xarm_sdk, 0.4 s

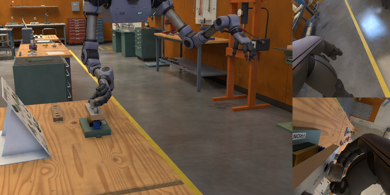R 512 -432 136, 27 -87 -41, 95 30 -2, 41, tips 15 19 124, 23 75 125, 5 75 126, -11 40 65, -27 38 59. L 593 425 293, 0 0 -100, -100 0 0, 96, tips 15 12 123, 26 -105 124, 5 -106 125, -16 -106 122, -40 -102 103. Base. Camera 2068 -1019 571, -85 47 -25, 49 87 -1
right.set_servo_cartesian([512.4, -431.9, 135.6, -177.8, 65.5, 109.6])
right.set_gripper_position(364)
right.move_thumb(15.3, 18.8, 124.1)
right.move_index(23.0, 74.9, 125.3)
right.move_middle(5.0, 75.0, 125.6)
right.move_ring(-11.3, 39.9, 64.9)
right.move_little(-27.1, 37.8, 58.7)
left.set_servo_cartesian([592.6, 424.7, 292.6, -180.0, 0.0, -90.0])
left.set_gripper_position(850)
left.move_thumb(15.0, 12.0, 123.1)
left.move_index(25.9, -105.4, 124.4)
left.move_middle(5.0, -106.2, 125.3)
left.move_ring(-16.1, -106.3, 121.7)
left.move_little(-39.7, -102.0, 103.2)
base.move(0.0, 0.0, 0.0)

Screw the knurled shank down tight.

right.set_servo_cartesian([507.9, -416.7, 145.0, -177.5, 65.2, 109.9])
right.set_gripper_position(369)
right.move_thumb(15.4, 17.9, 124.1)
right.move_index(23.4, 75.0, 125.3)
right.move_ring(-11.3, 39.9, 66.1)
right.move_little(-27.4, 37.8, 58.8)
left.set_servo_cartesian([592.6, 424.8, 292.8, -180.0, 0.0, -90.0])
base.move(0.0, -0.1, 0.0)
